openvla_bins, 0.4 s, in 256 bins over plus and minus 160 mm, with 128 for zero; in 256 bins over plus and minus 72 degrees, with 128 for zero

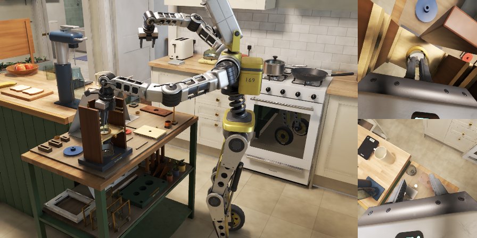R -193 -445 1980, -15 54 83, 97 -8 23, 60. L -349 17 1517, -18 89 42, 26 -37 89, 11. Base. Camera 804, 1 -92 -38

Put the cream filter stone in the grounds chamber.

128 128 128 128 128 128 140 128 129 128 128 128 128 0 128 128 128
